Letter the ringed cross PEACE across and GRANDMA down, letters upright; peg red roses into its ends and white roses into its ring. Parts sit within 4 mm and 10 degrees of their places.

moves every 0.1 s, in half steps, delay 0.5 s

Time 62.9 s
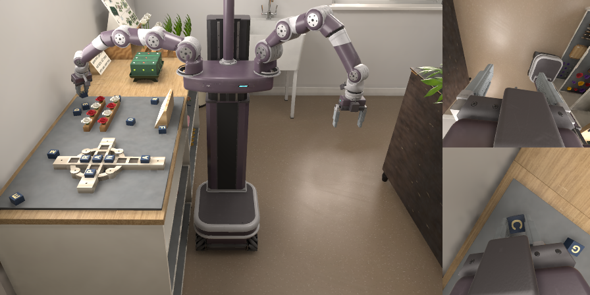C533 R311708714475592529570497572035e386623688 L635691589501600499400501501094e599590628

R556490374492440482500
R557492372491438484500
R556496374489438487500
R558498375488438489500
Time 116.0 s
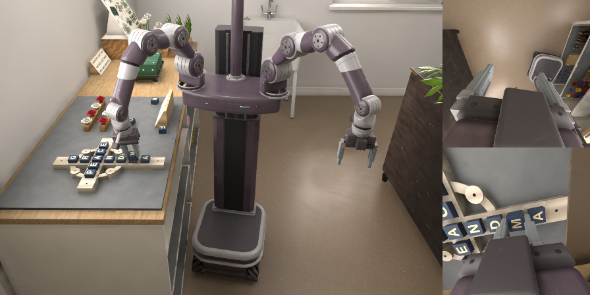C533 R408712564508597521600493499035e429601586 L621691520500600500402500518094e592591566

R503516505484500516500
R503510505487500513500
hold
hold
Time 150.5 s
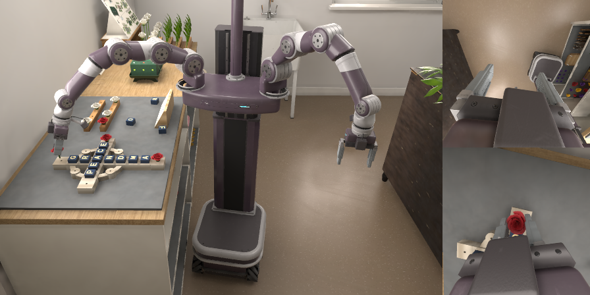C533 R331706563468594487462500593037e401613599 L621691520500600499402500518094e592591566

hold
R502506507
R501512511
R501508509
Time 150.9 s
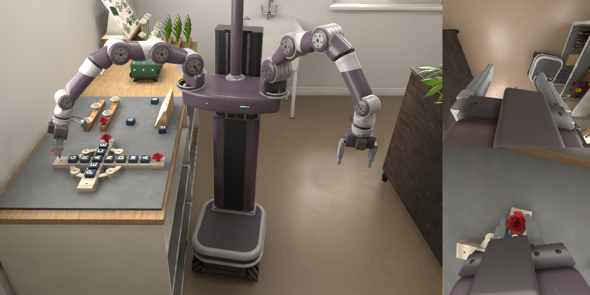C533 R331705564468594487462500593037e401613599 L621691520500600499402501518094e592591566

hold
hold
hold
hold
hold
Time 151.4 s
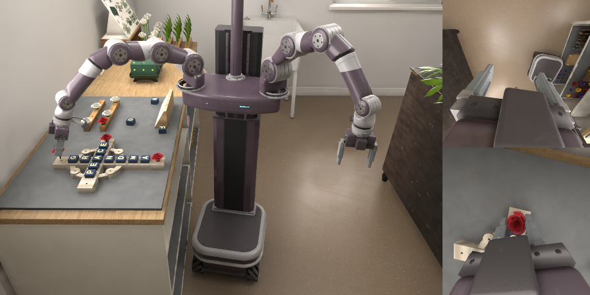C533 R331707565468594487462500593037e400614600 L621691520500600499402500518094e592591566

hold
R501504503
R504510501
R502510501
R497508501
R497506501
R499506502
hold
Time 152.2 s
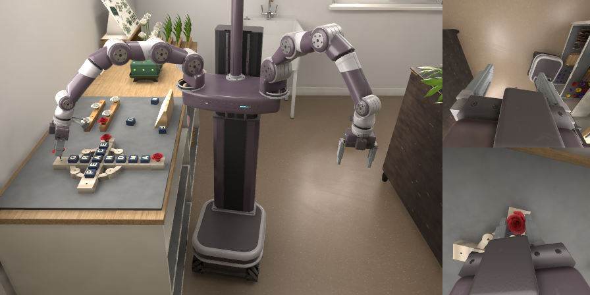C533 R331708565468594487462500593037e400614600 L621691520500600499402500518094e592591566

R501500503
hold
hold
R502508501
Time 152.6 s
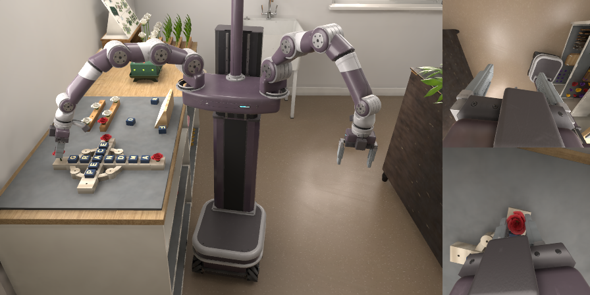C533 R331710565468594487462500593037e400616599 L621691520500600499402500518094e592591566

R504516501
R504518501
R501514503500500500519
R501508503
R501502503
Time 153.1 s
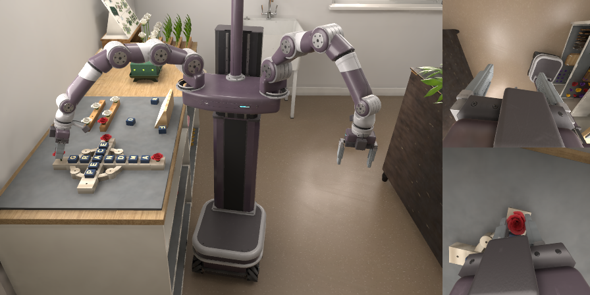C533 R331711565468594487462500593037e399617599 L621691520500600499402500518094e592591566

hold
R501494503
R501476503
R501456503
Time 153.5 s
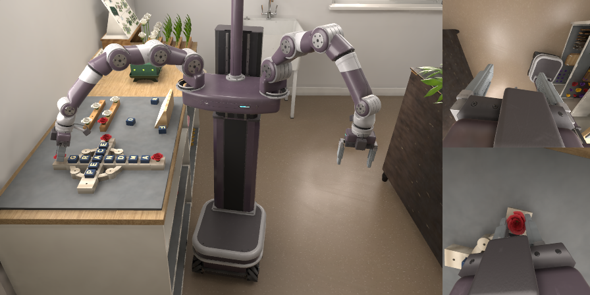C533 R331715565468594487462500593048e399619599 L621691520500600499402501518094e592591566

R504450512500496500500
R510456528501488498500
R519466557501476496500
R526474582499466496500
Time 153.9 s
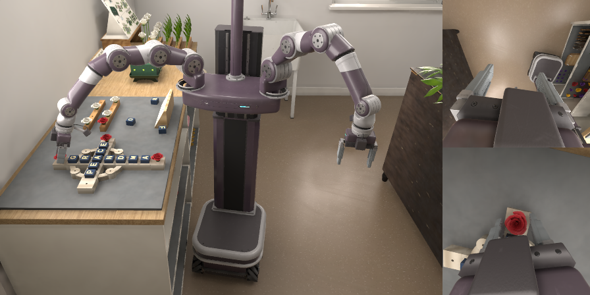C533 R331715565468594487462500593056e399620599 L621691520500600499402501518094e592591566

R534482602499458496500
R537488611499452496500
R540494614499450496500e496464577 Le501504498
R540496614499450497500
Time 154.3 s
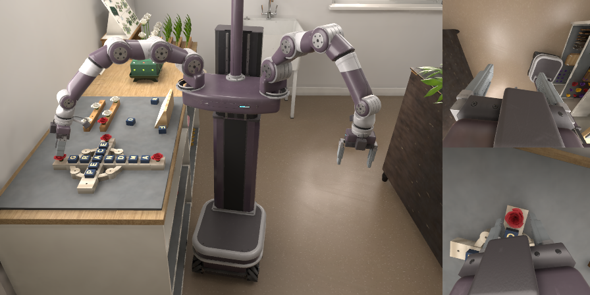C533 R332706567469594486459500591056e400612601 L621691520500600500402500518094e592591566

R538498616496450499500
R540500616494450500500
R540500614493450502500
R538500614493452502500
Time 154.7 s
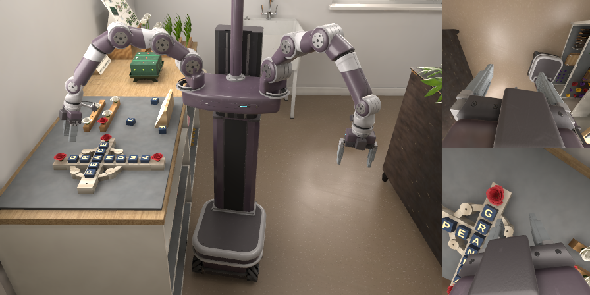C533 R339702587477595478434501575056e401601615 L621691520500600499402500518094e592591566

R538502609492452504500
R534504602492456504500
R528508581492466504500
R520510559495476503500
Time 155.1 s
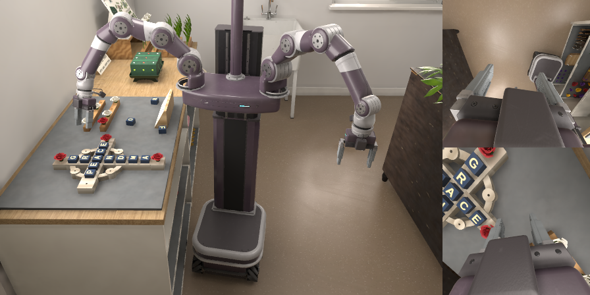C533 R347702611487594469411503546056e401597632 L621691520500600500402500518094e592591566

R512510533497486501500
R504508512
hold
hold
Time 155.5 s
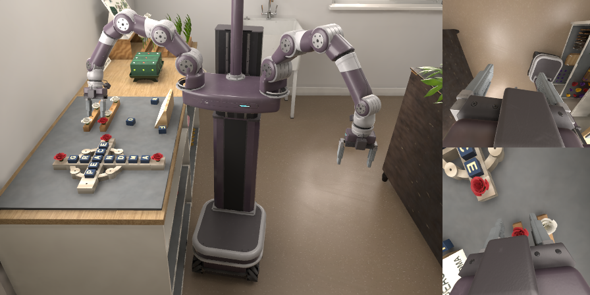C533 R354702634496592461401501513056e402598648 L621691520500600499402500518094e592591566

hold
hold
hold
hold
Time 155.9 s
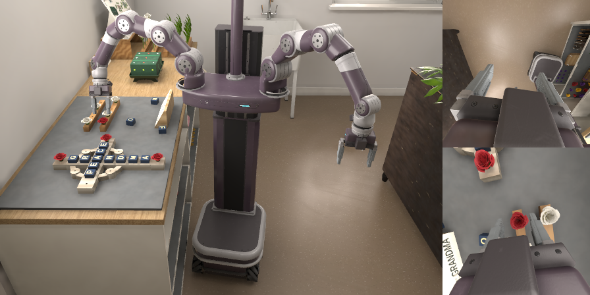C533 R357704642499591458400500501056e402601654 L621691520500600499402500518094e592591566

R501500498
hold
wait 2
R499518502
R499538504500498500500
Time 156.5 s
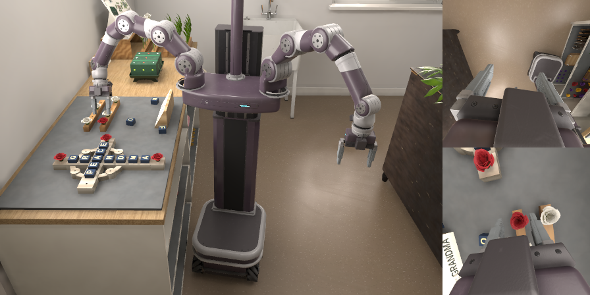C533 R357704642499591458400500502056e402601654 L621691520500600499402501518094e592591566

R499548502
R500546500500500500497
R500530500500500500496
hold
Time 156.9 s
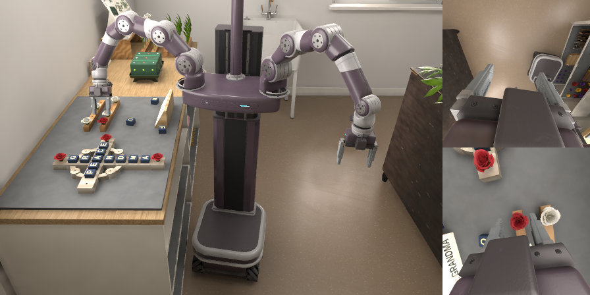C533 R357705642499591458400500502056e402601654 L621691520500600499402501518094e592591566

R502500501499500502497
hold
R501498503500500500497
hold
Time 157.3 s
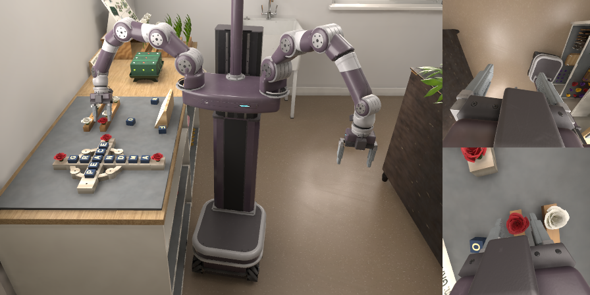C533 R356715642500591458400501501052e398608655 L620691520500600499402501518094e592591566

R500500500500500500497
hold
R502498501500500500497
hold
